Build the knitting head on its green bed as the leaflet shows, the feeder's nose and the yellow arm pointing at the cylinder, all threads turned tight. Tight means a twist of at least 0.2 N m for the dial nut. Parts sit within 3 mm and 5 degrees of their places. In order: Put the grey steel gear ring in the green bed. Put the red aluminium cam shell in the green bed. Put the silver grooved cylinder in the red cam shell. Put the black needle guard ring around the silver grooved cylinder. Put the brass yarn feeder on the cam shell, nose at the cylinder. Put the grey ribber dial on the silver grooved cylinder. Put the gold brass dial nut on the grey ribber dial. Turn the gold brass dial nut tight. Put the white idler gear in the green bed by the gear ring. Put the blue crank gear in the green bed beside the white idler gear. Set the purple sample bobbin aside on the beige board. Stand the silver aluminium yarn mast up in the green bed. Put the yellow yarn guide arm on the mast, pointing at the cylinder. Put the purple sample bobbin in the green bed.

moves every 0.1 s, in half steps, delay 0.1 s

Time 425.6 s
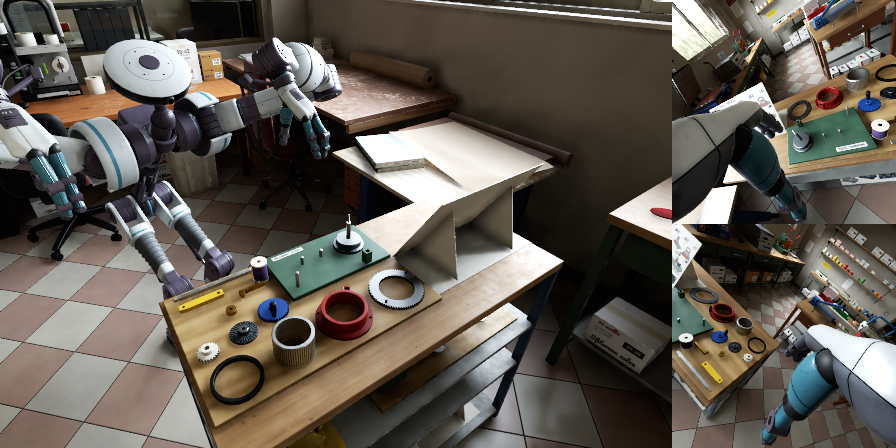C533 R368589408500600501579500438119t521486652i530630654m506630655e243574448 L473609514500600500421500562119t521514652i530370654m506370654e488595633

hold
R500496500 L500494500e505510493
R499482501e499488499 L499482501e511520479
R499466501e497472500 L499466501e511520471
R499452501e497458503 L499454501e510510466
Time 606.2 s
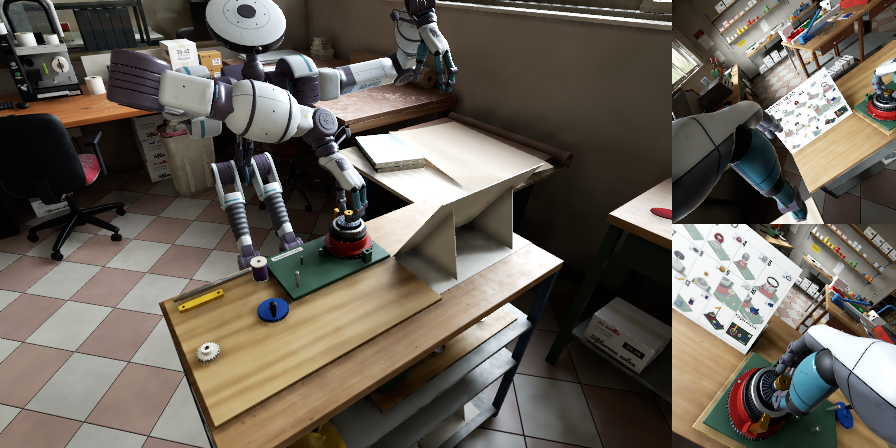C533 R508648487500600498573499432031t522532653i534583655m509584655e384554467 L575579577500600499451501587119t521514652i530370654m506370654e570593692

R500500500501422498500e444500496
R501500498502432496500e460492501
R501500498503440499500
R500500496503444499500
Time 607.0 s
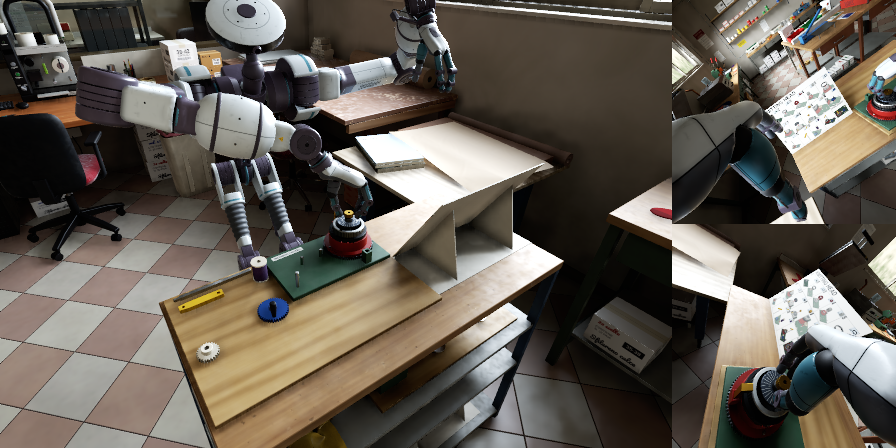C533 R508648487502600498598499518030t522533653i534583655m509584655e372570461 L575579577500600499451501587119t521514652i530370654m506370654e570593692

R499502497502440501500
R501500498501430503500
R500502500501422503500e553562494
R502502501501412503500
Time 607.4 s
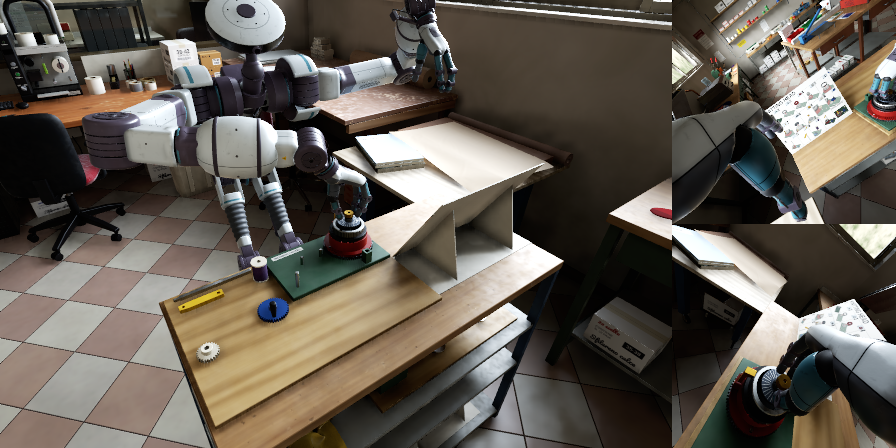C533 R507648487502600499580499560030t522533653i534583655m509584655e377588458 L575579577500600499451500587119t521514652i530370654m506370654e570593692

R503502499499400502500e595542504
R502502501499388502500
R502500501498384504500e621518519
R503502503499386506500e624492527
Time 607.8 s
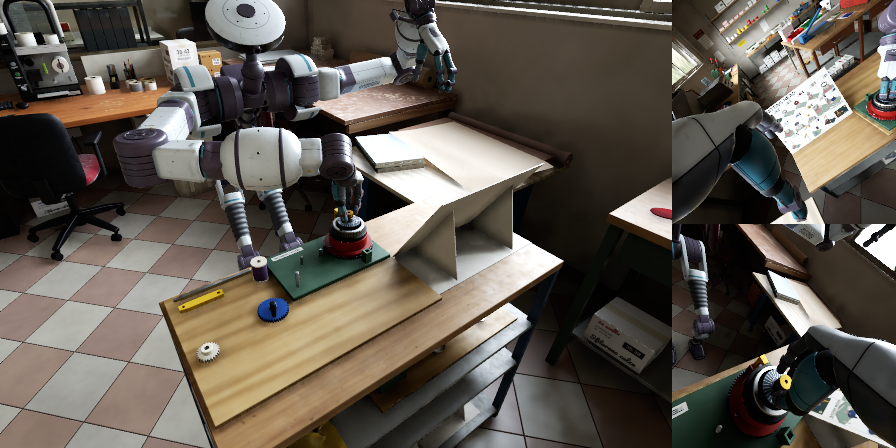C533 R507648486504600500520499598030t522533653i534583655m509584655e397596460 L575579577500600500451500587119t521514652i530370654m506370654e570593692

R504498502497386505500e624472533
R504496502497406505500
R501498503498448504500
R500500500498482504500
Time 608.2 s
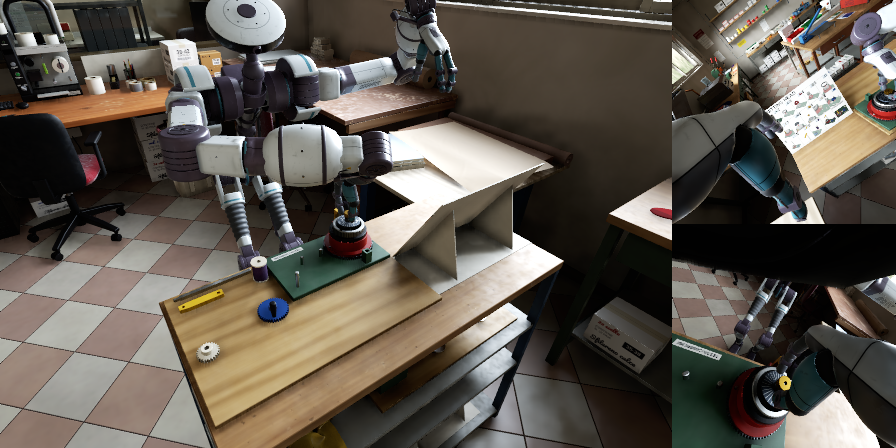C533 R508648487502600501452500588030t522533653i534583655m509584655e415593465 L575579577500600500451500587119t521514652i530370654m506370654e570593692

R497500497
Rt500503500i500495500m500496500
Rt500505500i500493500m500494500
Rt500505500i500492499
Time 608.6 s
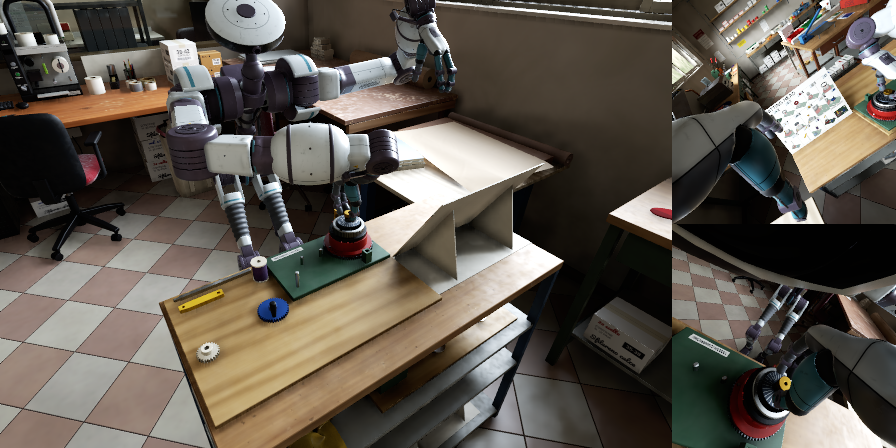C533 R508648486501600501449500586026t522534653i534580655m509582655e415593465 L575579577500600500451500587119t521514652i530370654m506370654e570593692

Rt499500500i500492500m500494500
Ri500493500m500494500
Rt500502499i500499499m500499499
Rt500507498i499499498m500499498
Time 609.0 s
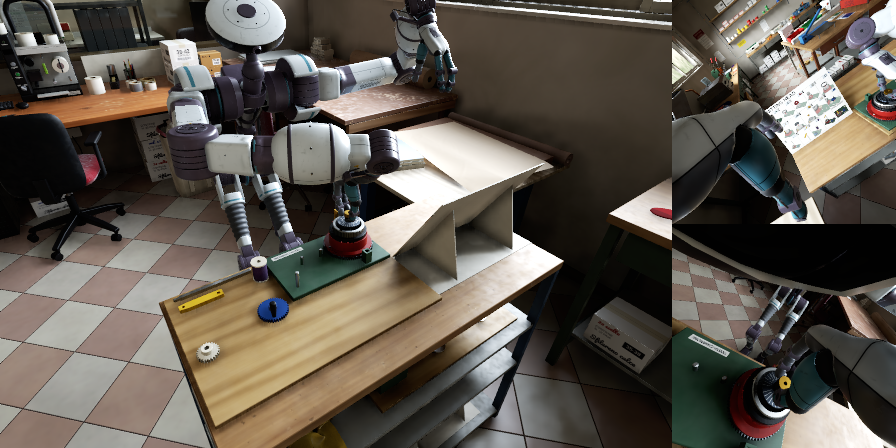C533 R508648487501600501449500586020t522534654i534572656m509576655e415592465 L575579577500600499451500587119t521514652i530370654m506370654e570593692

Rt501512497i499498498m500498498
Rt500512497i499496499m500496498
hold
R499498502500520500500t500510498
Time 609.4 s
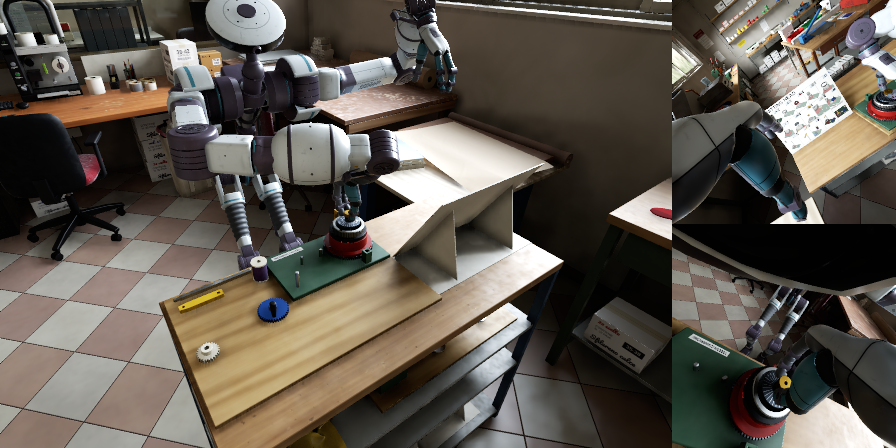C533 R508648486501600501450500586018t522537653i533573654m509577654e416593465 L575579577500600500451500587119t521514652i530370654m506370654e570593692

R499500502500560500500e448498483
R500500500501592498500
R498498499502606496500e392494472
R498500499502610496500
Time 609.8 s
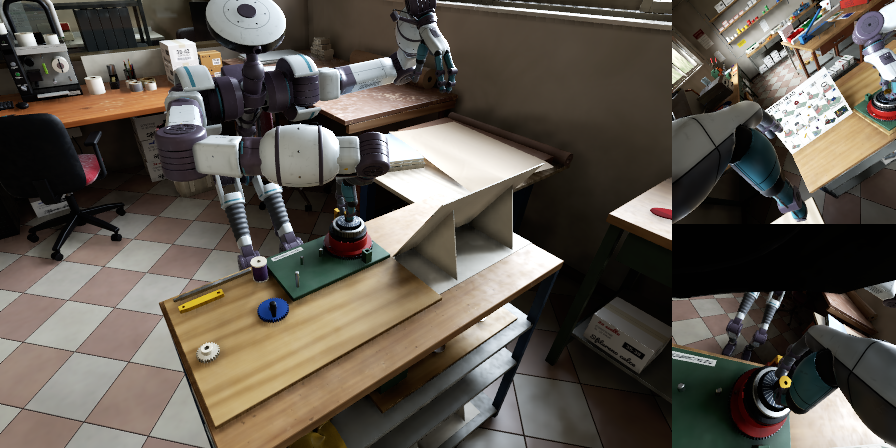C533 R508648487500600499492501600017t522537653i534573655m509577654e401592461 L575579577500600499451500587119t521514652i530370654m506370654e570593692

R498498499502610496500e383482481
R501498498504606495500e389472488
R499498497503598495500
R499498497503592495500e418442502
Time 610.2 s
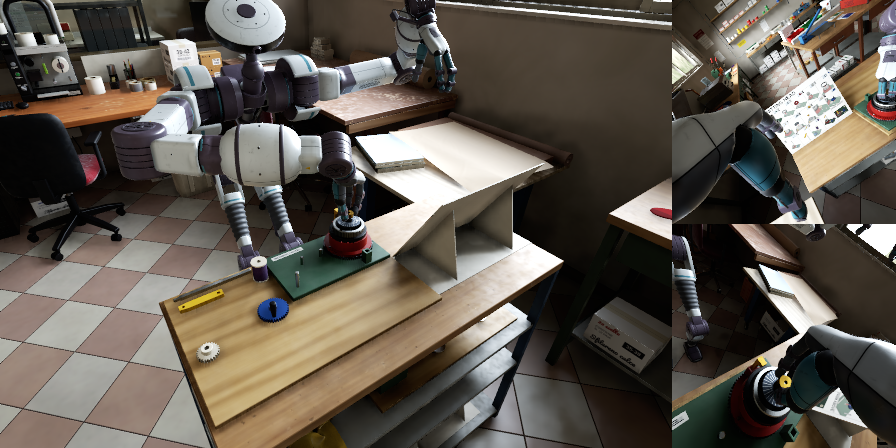C533 R508648487500600500563500578017t521538653i534574655m509578654e381586459 L575579577500600499451501587119t521514652i530370654m506370654e570593692

R499498497500580496500
R499498497500568496500
R501498498500562496500e477424516
R499498497502562496500
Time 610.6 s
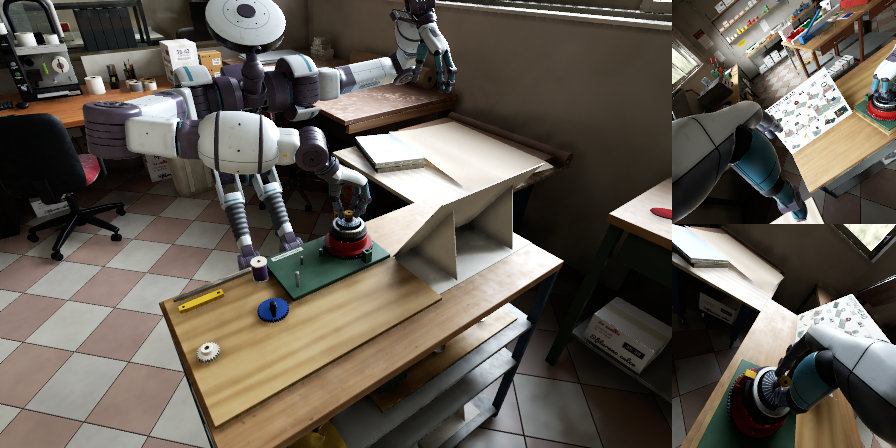C533 R508648487501600500594499534017t521538653i534574655m509578654e373572461 L575579577500600499451500587119t521514652i530370654m506370654e570593692

R499498497499560497500
R499498497498558499500e504448515
R499498497498556499500t502508498i499494498m500494498e504496502
R499498497500540500500e499522493
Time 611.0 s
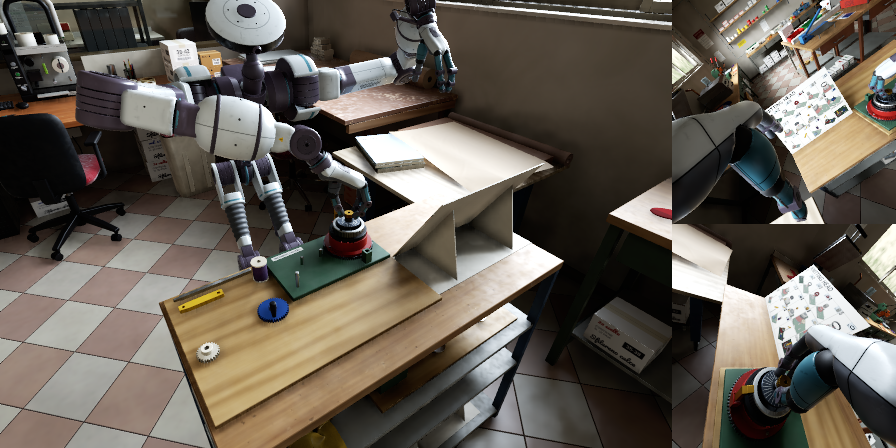C533 R508648487501600500600499493017t521538653i534574655m509578654e373562463 L575579577500600499451500587119t521514652i530370654m506370654e570593692

R498498495498520499500
hold
hold
R499498497500500500500
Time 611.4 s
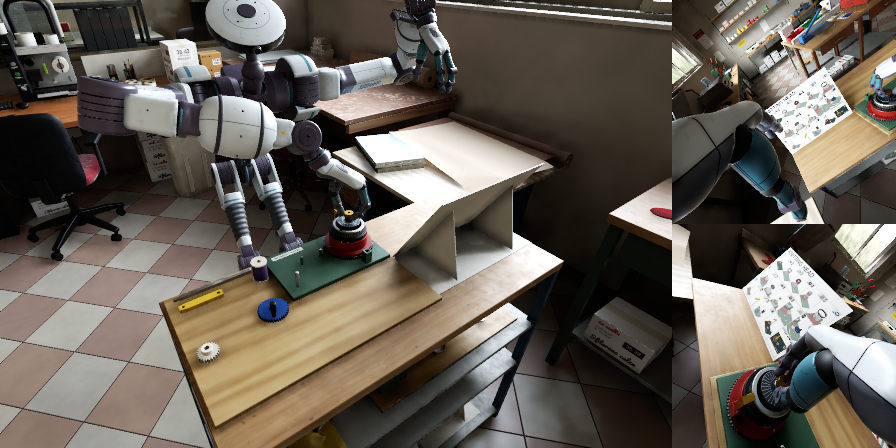C533 R508648487502600499598498479017t522538653i534574655m509578654e373565463 L575579577500600499451500587119t521514652i530370654m506370654e570593692

R500498496t502515496i498491497m499491497
Rt503523492i497486495m499487495
Rt503525492
Ri497486495
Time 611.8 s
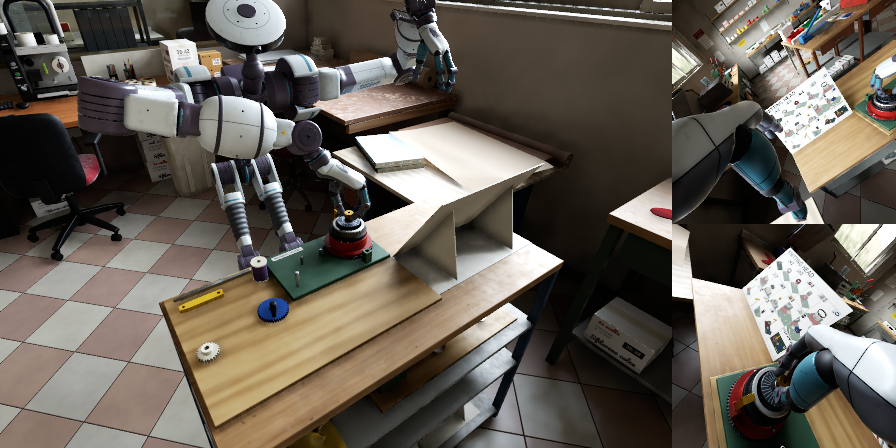C533 R508648487502600499598498479015t522539653i534573655m509576654e373565463 L575579577500600499451500587119t521514652i530370654m506370654e570593692

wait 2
R500498496500520500500
R500498496500540500500
R500498496500550500500e522486504
R500498496500550500500
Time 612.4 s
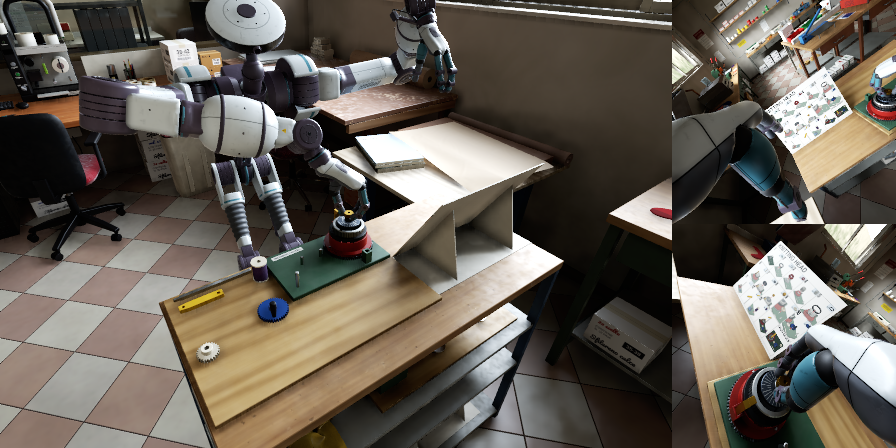C533 R508648487502600500593498463015t522539653i535573655m509576654e376564463 L575579577500600499451500587119t521514652i530370654m506370654e570593692

R499498497500550500500
R499498497500550500500
R499498497499552502500e547480508
R498498495499550502500m499487494
